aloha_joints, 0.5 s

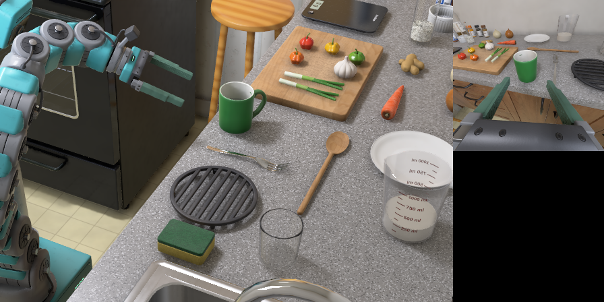R joints -103 -9 9 25 -85 32 -94, 362 294 1005, 88 27 -39, 23 -96 -15, 80. Torso joints 208. Camera 997 -983 1947, -30 73 -62, 91 40 4
[-1.792, -0.152, 0.164, 0.444, -1.487, 0.553, -1.647, 1.00, 0.208]

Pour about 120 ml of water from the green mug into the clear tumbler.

[-1.777, -0.166, 0.187, 0.443, -1.515, 0.526, -1.896, 1.00, 0.208]
